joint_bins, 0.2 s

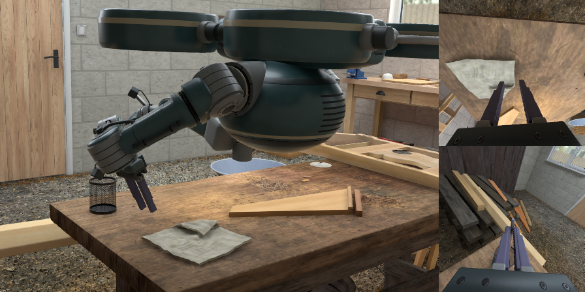R joints 39 -17 -19 73 -2 -49 168, 561 57 957, 83 37 -41, 49 -85 21, 6. L joints 46 41 -57 96 80 -82 -50, 319 107 812, -11 -40 -91, 99 -8 -9, 32. Torso joints 523. Camera -660 1008 1253, 62 -75 -20, -77 -64 4

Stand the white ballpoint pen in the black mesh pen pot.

124 129 128 120 128 140 127 0 128 128 128 128 128 128 128 103 128
